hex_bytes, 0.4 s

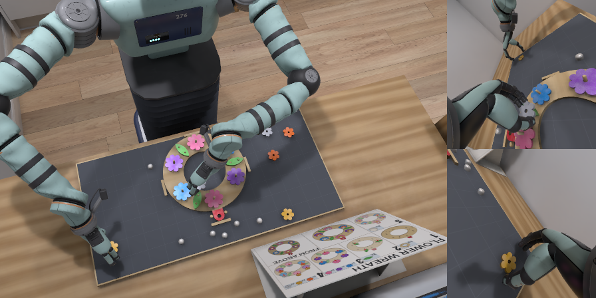R -268 1078 178, 0 100 0, 54 0 -84, 58, tips 13 4 105, 20 75 105, 5 75 105. L -21 1045 356, 0 100 0, 62 0 78, 27, tips 13 -19 104, 20 -58 105, 5 -58 105. Base. Camera 1128, 4 91 41, 100 -5 0

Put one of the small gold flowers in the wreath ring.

7FC7FD80080080080047480080080080080080080080080098B6118A18007F78B1DA7800800800800800800800800800800800800
